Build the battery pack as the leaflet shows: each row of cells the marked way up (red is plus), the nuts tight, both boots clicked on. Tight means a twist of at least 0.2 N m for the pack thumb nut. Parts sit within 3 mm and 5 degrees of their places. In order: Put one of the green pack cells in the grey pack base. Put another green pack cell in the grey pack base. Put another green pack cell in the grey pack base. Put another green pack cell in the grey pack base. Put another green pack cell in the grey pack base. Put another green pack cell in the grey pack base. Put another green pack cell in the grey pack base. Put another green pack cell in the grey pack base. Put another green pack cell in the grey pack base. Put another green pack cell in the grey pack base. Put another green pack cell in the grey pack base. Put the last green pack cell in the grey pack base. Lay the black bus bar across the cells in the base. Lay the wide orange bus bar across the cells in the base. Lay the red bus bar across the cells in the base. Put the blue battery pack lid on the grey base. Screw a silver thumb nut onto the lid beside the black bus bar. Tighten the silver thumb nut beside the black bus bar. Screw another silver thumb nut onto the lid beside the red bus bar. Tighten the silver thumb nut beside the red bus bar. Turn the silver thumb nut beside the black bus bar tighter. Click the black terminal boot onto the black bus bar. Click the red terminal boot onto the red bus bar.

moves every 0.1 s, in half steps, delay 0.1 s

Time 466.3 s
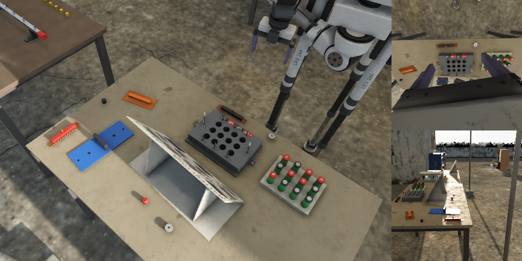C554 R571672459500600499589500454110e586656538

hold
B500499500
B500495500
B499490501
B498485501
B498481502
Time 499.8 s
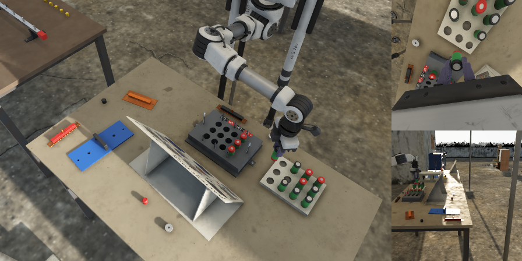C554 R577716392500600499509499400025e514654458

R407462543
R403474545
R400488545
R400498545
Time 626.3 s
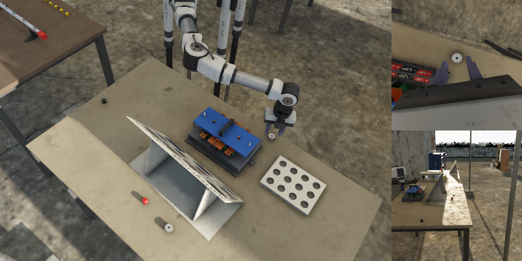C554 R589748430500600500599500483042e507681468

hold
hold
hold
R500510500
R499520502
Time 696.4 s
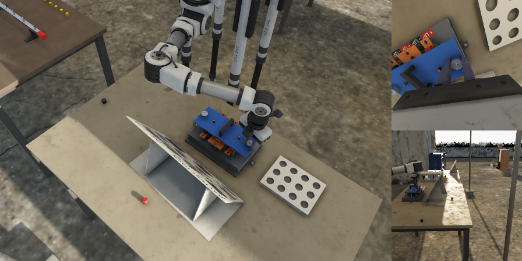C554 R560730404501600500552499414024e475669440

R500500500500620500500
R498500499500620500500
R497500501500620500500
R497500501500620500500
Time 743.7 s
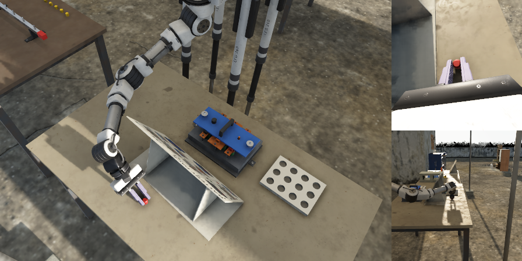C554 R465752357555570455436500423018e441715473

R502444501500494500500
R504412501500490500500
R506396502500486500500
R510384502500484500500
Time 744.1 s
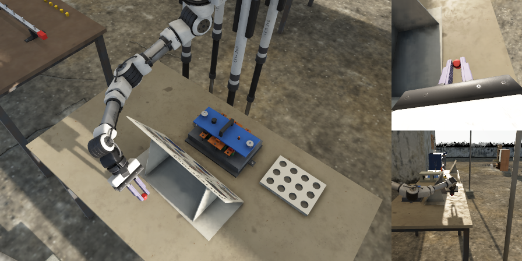C554 R465740357557570457440500420018e440711472

R515384503500482500500
R523386502500480500500
R529388500500480500500
R536390501500478500500
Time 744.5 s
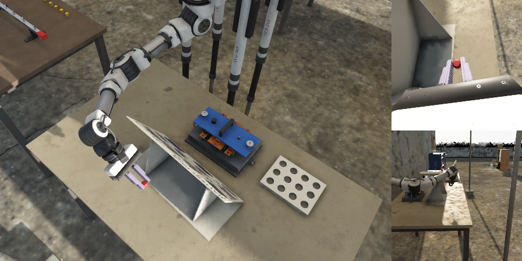C554 R469717357562570465451500413018e440698467

R544392504500476500500
R555398504500474500500
R564404503500474500500
R577416502500472500500
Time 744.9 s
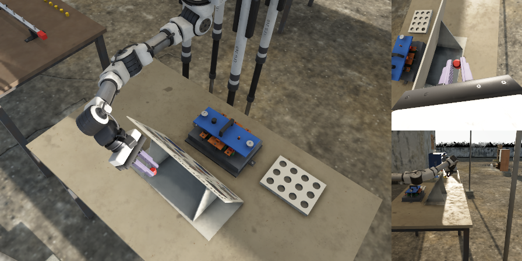C554 R480693358567570477468500405018e447681457

R588426503500470500500
R600442503500468500500
R607454504500468500500
R611470504500468500500
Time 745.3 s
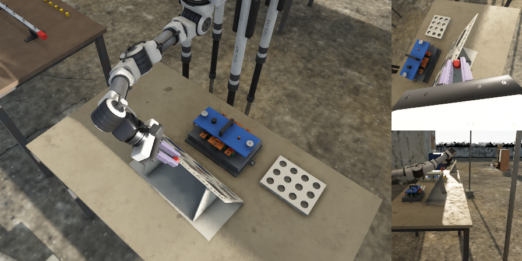C554 R499680359571570492489500401018e459672448

R613482505500466500500
R613494505500466500500
R615502506500466500500
R615508514500468500500
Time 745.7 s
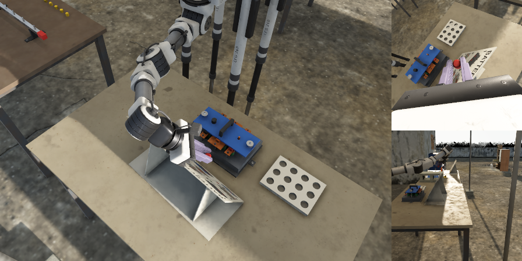C554 R519678360571570507510500401018e471668442

R612514521500468500500
R608522531500468500500
R602530539500468500500
R592542554500470500500
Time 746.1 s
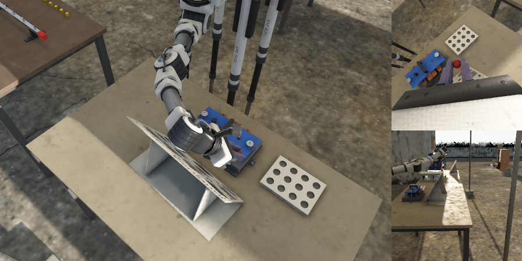C554 R542681365567570523533500405018e486668437

R578552566500472500500
R556562578501474498500
R538566585501476498500
R518570590501478498500
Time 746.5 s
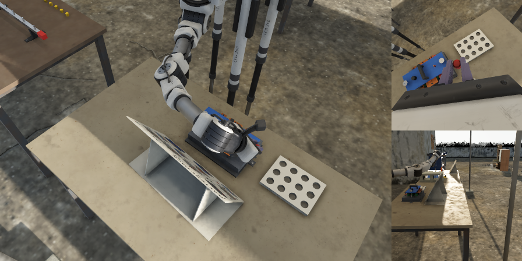C554 R557694381561571536552499415018e483682437

R504572593500478500500
R490574592501480498500e448580530
R481572591501482498500e442566535
R472572590502482501500e436550540
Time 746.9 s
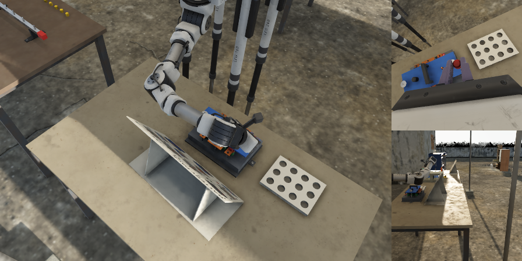C554 R557707397556570543562499422018e475693440

R468572585502484501500e441542539
R474568562500486500500e463546533
R482558536500490500500e479536524
R491536516e492520512
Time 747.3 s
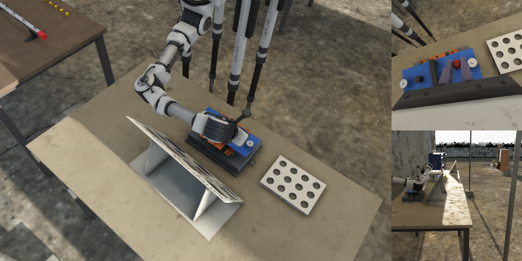C554 R552722413551571549571499429018e464705449

hold
hold
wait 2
R498502499
R498508499502500501500
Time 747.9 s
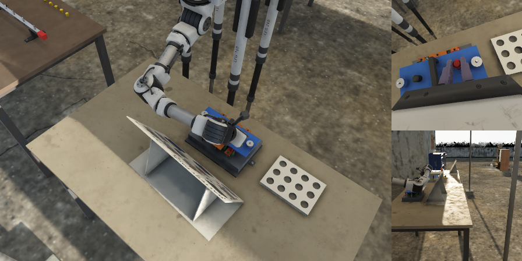C554 R551724413550571550571499429018e463706449

R497512498
R497512498
R497510498
R499510502
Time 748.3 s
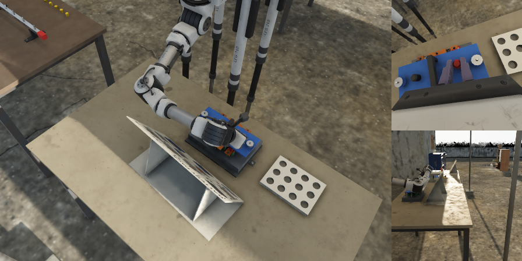C554 R551726413550571550571500429018e464707450

R500510500
R500512500
R500510500
R500510500
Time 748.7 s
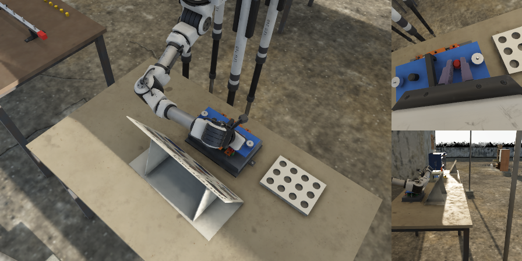C554 R551728413550571550571500429018e464708450

R500512500
R500516500
hold
hold
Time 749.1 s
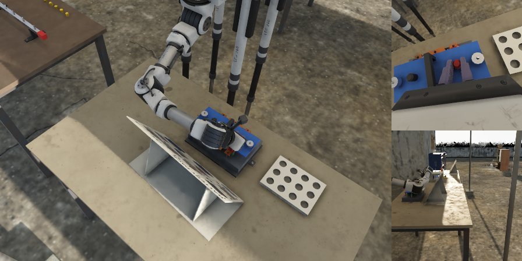C554 R551728413551570550571499429018e464708450

R500508500
R500500500
hold
hold
R500500500500500500500
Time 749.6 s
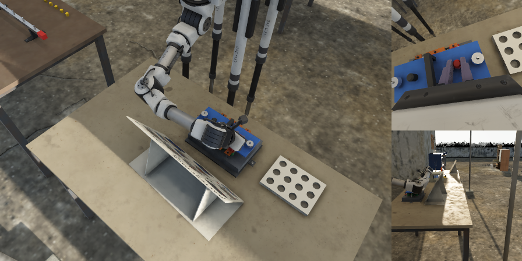C554 R551728413550570550571500429018e464708450

hold
hold
R500500500500500500514
R498500499500500500512
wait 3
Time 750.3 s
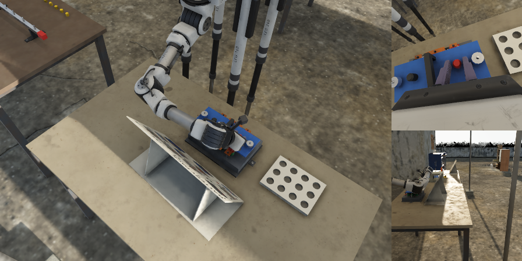C554 R551728413550570550571500429030e464708450

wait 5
R502482504
R504460505500500500529
R505434506
R507420507
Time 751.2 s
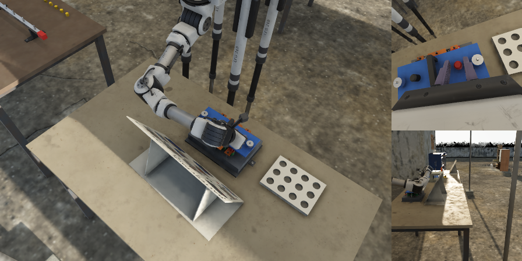C554 R551723413550570550571500429030e463705449

R509412508
R508414510
R507428507
R505448506e501462491
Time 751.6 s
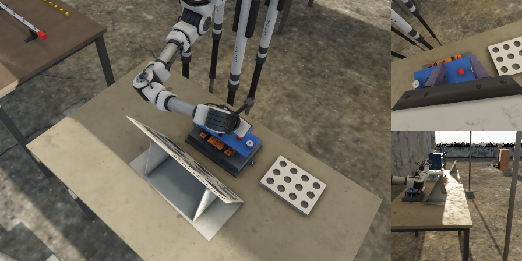C554 R553706415550570550571500429059e464696446

R503472502e498472496
hold
hold
hold
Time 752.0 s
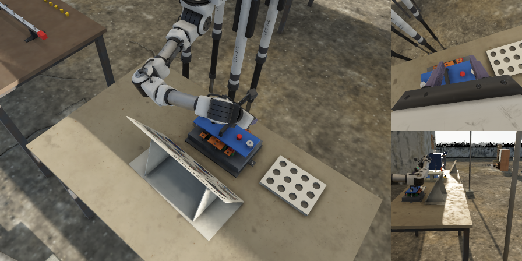C554 R553701416550570550571500429059e464692446

hold
hold
hold
hold
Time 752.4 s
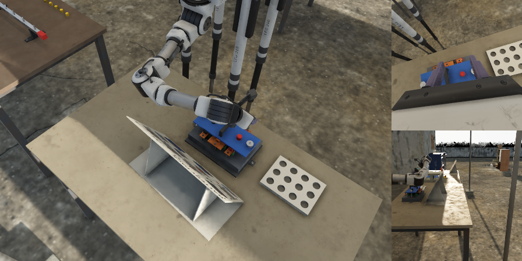C554 R553701416550570550571500429059e464693446

hold
hold
hold
hold
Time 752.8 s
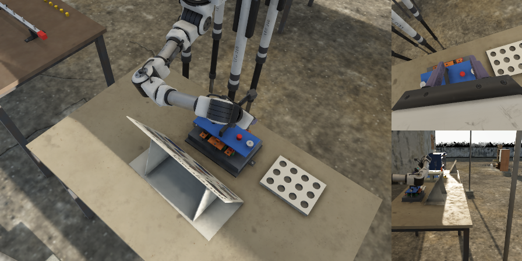C554 R553701416550570550571500429059e464693446

done
